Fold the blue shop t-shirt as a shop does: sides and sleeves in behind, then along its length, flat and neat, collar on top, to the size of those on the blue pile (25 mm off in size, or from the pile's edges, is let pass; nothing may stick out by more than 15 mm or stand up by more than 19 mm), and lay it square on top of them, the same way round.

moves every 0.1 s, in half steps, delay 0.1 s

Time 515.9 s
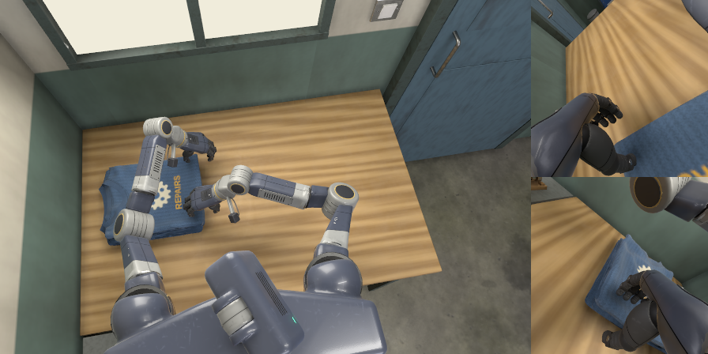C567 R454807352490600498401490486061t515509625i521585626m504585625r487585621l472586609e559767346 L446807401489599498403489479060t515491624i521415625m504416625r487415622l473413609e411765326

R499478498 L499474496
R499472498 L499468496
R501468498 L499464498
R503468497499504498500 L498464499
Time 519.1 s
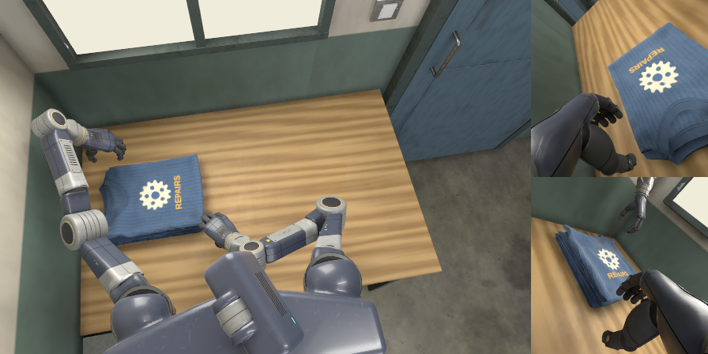C567 R464792328482597518432475568061t515509625i521585626m504585625r487585621l472586609e554778340 L376782389480598497406480473060t515491624i521415625m504416625r487415622l473413609e387743318

hold
L504498493
L505498486
L505496478
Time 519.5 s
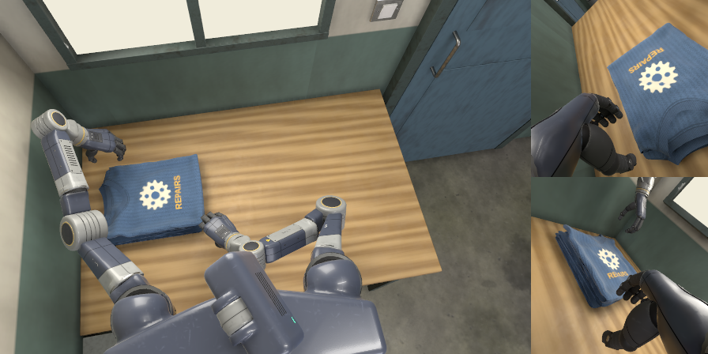C567 R464792328482597518431475568061t515509625i521585626m504585625r487585621l472586609e554778340 L376782388480598497406480473060t515491624i521415625m504416625r487415622l473413609e387743318

L507494469
L509494465
L509494463
L509494463e482520470
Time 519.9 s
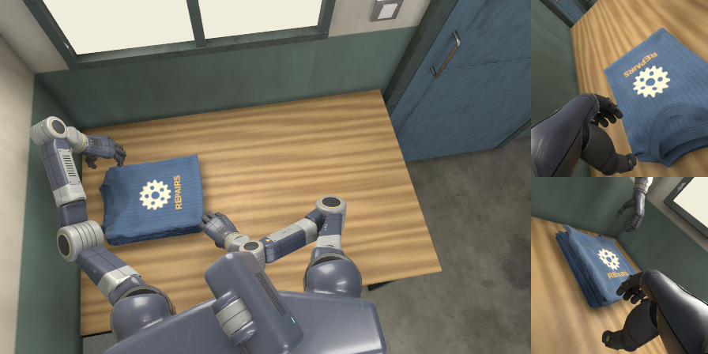C567 R464792328482597518431475568061t515509625i521585626m504585625r487585621l472586609e554778340 L377782382480598497406480473060t515491624i521415625m504416625r487415622l473413609e383749312

L509494463
L508494461
L509494463e486516471
L507494465e482506470
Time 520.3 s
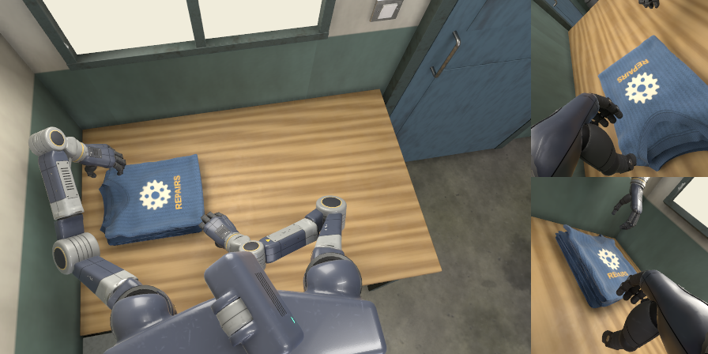C567 R464792328482597518431475568061t515509625i521585626m504585625r487585621l472586609e554778340 L378781374480598497406480473060t515491624i521415625m504416625r487415622l473413609e379754305

L507494469e482500470
L506496476e484494477
L504498484e490496486
Le497498495
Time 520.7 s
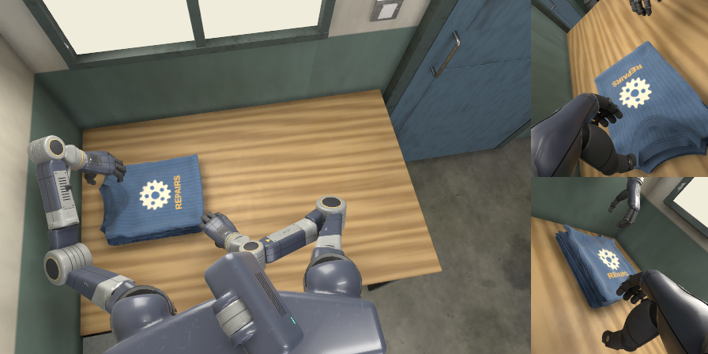C567 R464792328482597518431475568061t515509625i521585626m504585625r487585621l472586609e554778340 L379780368480598497406480473060t515491624i521415625m504416625r487415622l473413609e375755299

hold
hold
hold
L508498492
L517496485500498500500e494502485
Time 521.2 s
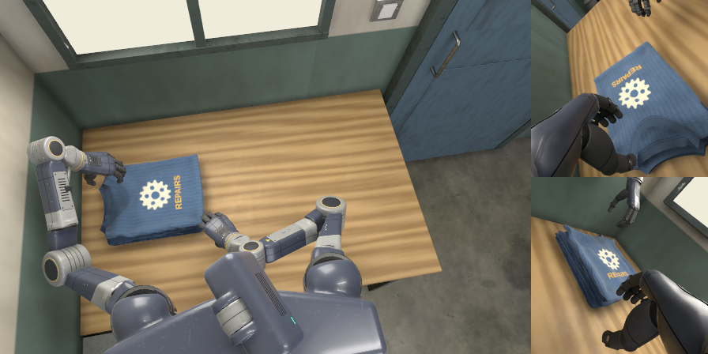C567 R464792328482597518431475568061t515509625i521585626m504585625r487585621l472586609e554778340 L379780368480598497406480473060t515491624i521415625m504416625r487415622l473413609e375755298

L529496476e489502472
L539496467502496499500e485502465
L546496461501496498500e481498459
L548496461501496498500e481494459
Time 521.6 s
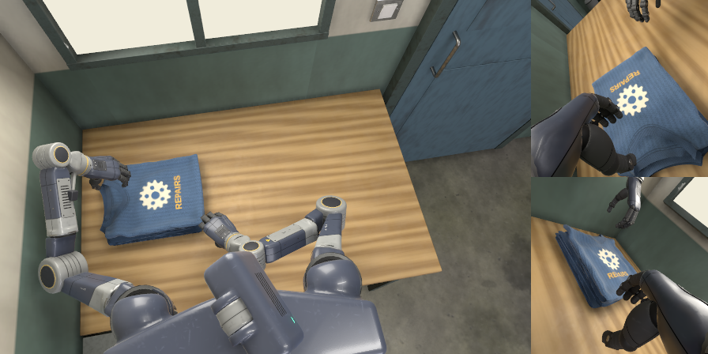C567 R464792328482597518431475568061t515509625i521585626m504585625r487585621l472586609e554778340 L386780362480598497407480470060t515491624i521415625m504416625r487415622l473413609e371755289

L546496461499496498500e489502466
L546496461499496498500e495512472
L546496461501496498500e494508470
L542494464501496498500e490496470
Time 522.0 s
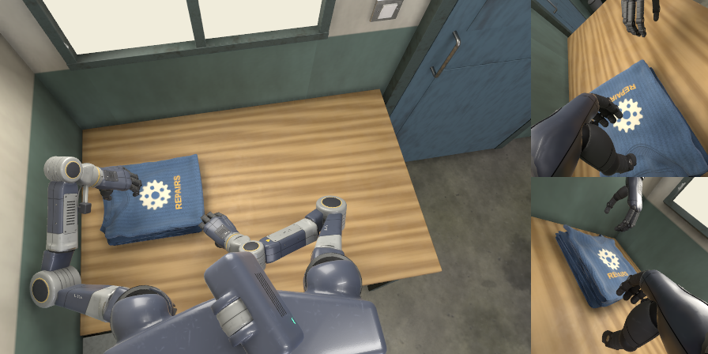C567 R464792328482597518431475568061t515509625i521585626m504585625r487585621l472586609e554778340 L395779355481598497407481468060t515491624i521415625m504416625r487415622l473413609e369756284

L527496470e492494477
L509496477
R492498494502500499500 L498498484501498498500
hold
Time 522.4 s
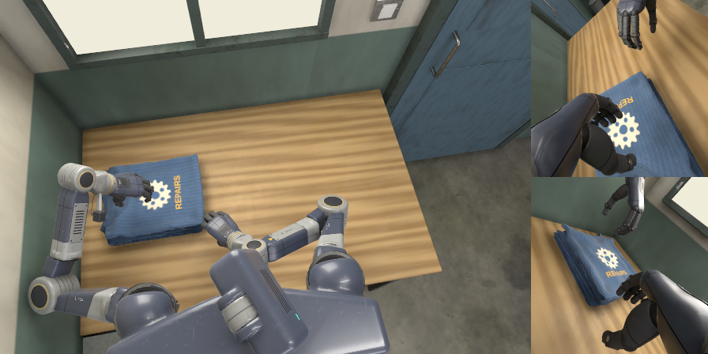C567 R466792329481597518432474568061t515509625i521585626m504585625r487585621l472586609e554778340 L404778350482598497407482467060t515491624i521416625m504416625r487415622l473413609e368756279

L487500491
hold
hold
Le512524515
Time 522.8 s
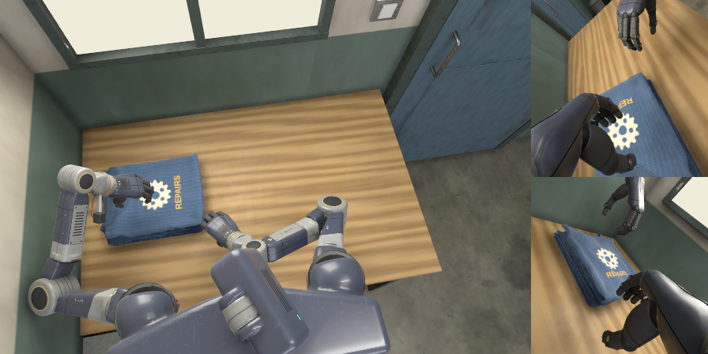C567 R465792329481597518432474568061t515509625i521585626m504585625r487585621l472586609e554778340 L404778350482598497407482467060t515491624i521416625m504416625r487415622l473413609e368756279

Le528550528
L498500499e536556536
Le537550538
Le538546536
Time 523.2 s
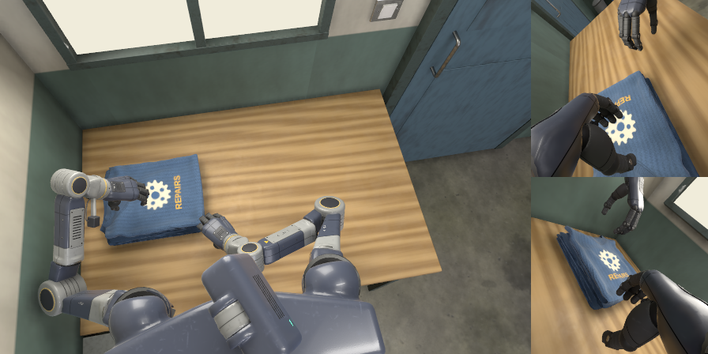C567 R463792328482597518431474568061t515509625i521585626m504585625r487585621l472586609e554778340 L401778348483599498408484465060t515491624i521416625m504416625r487415622l473413609e373765282

Le534536528
hold
hold
hold
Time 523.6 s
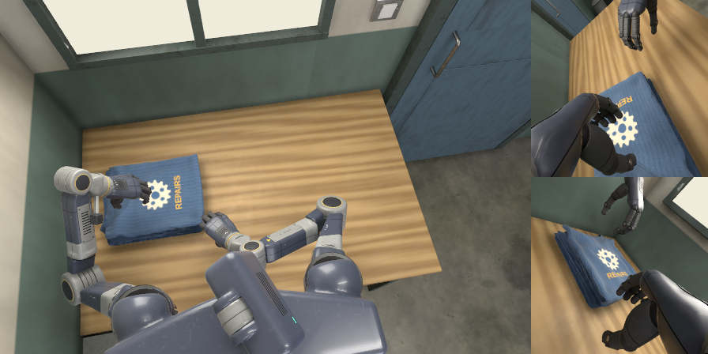C567 R464792329482597518432474568061t515509625i521585626m504585625r487585621l472586609e554778340 L402778349483598497408483466060t515491624i521416625m504416625r487415622l473413609e379772288

hold
hold
B500498500
B499489500
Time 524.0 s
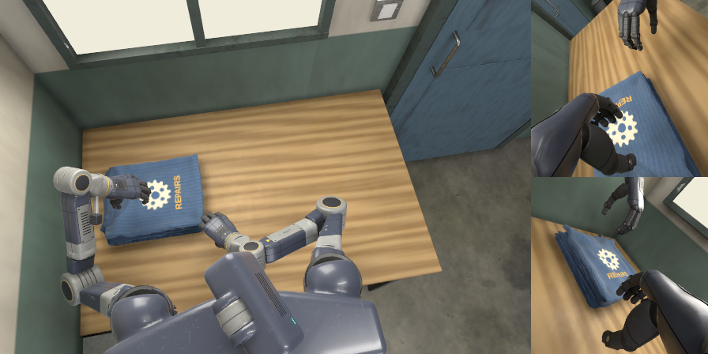C567 R464792328482597518431474568061t515509625i521585626m504585625r487585621l472586609e555778340 L402779349483598497408483466060t515491624i521416625m504416625r487415622l473413609e380772288

B498475501
B498461501
B497454501
B497456501
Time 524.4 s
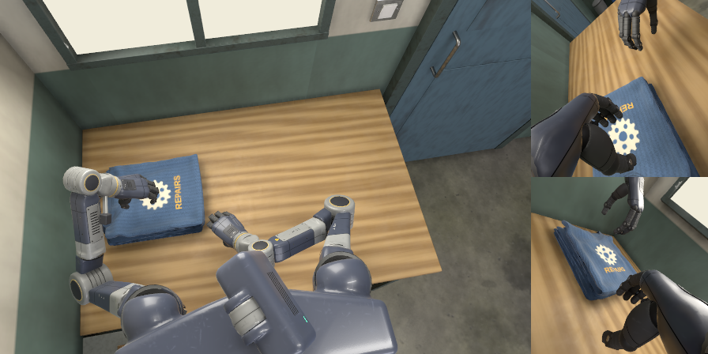C567 R473792329482597518431475568061t515509625i521585626m504585625r487585621l472586609e565778341 L411779350483599497408483466060t515491624i521416625m504416625r487415622l473413609e389772289

B498467501
B499483501
hold
hold
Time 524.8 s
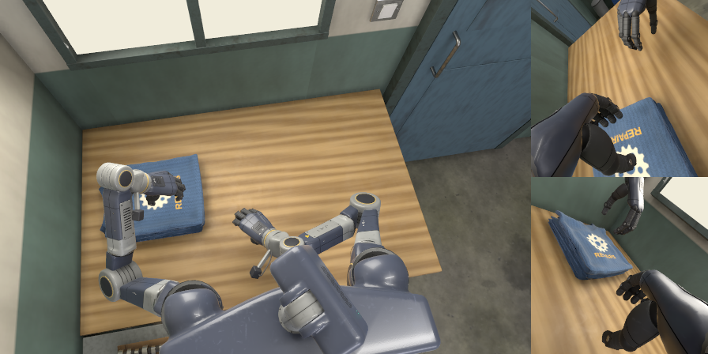C567 R490792331481596518431474568061t515509625i521585626m504585625r487585621l472586609e578778343 L428778352482598497408482466060t515491624i521416625m504416625r487415622l473413609e404772290

hold
hold
hold
hold
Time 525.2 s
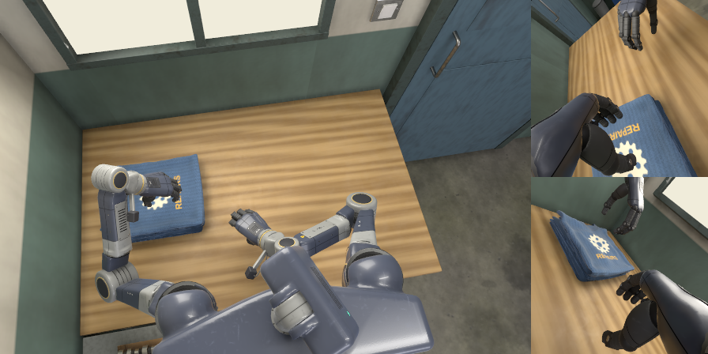C567 R487792331482597518431474568061t515509625i521585626m504585625r487585621l472586609e578778343 L425779351483598497408483465060t515491624i521416625m504416625r487415622l473413609e403772290

hold
hold
hold
L499498498500498500500
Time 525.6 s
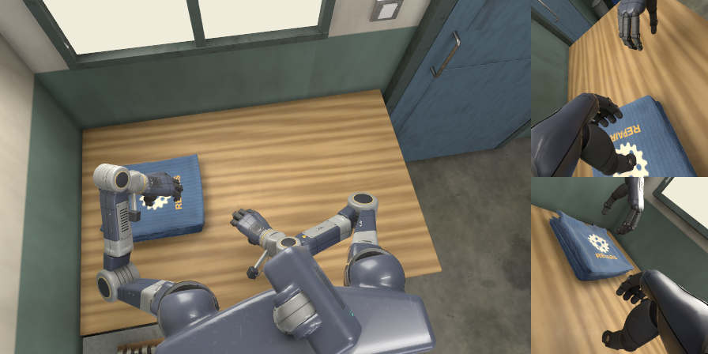C567 R488792331482597518431474568061t515509625i521585626m504585625r487585621l472586609e578778343 L426779351483598497408483465060t515491624i521416625m504416625r487415622l473413609e403772290

L495498497500496500500e491492490
L486498495502490499500e487490481
L478500493503486497500e488494476
L471502493503480497500e484492469
